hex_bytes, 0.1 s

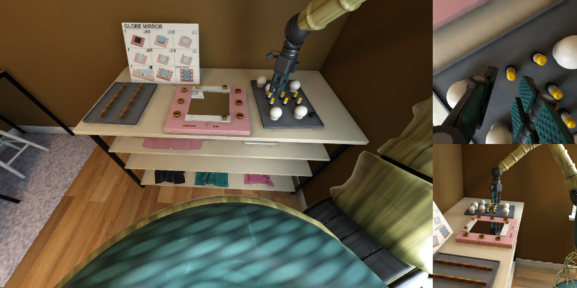R 282 407 645, -1 100 0, 70 1 72, 30. Base. Head -19 52. Camera 521, 0 79 61, 100 0 0

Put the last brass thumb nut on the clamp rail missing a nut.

7988AC7FE809800666BC0800800800800800
